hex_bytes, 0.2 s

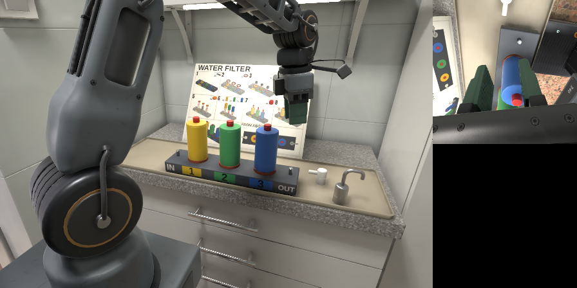R 186 181 571, 11 99 0, -4 0 -100, 36. Camera 364, -1 40 91, 100 2 0

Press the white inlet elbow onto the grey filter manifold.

A0183898A79B861A959ED
